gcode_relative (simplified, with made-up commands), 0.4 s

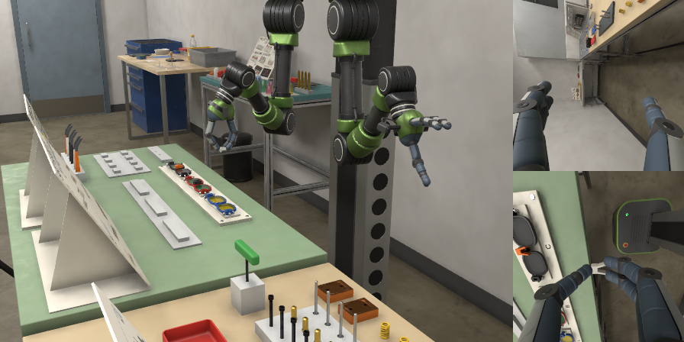R 403 -27 968, 0 0 -100, -100 -2 0, 16, tips 0 -17 146, 12 16 146, -12 16 146. L 162 690 1087, 17 94 -31, -5 -31 -95, 126, tips 0 75 145, 12 -74 147, -12 -74 147. Base. Camera 1010 1641 1429, -38 -88 -30, -91 40 -2

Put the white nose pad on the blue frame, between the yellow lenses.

T1 G91 G1 X34.7 Y84.9 Z5.8 A0.0 B0.0 C0.0 S1.4
T2 G91 G1 X0.4 Y0.6 Z-0.5
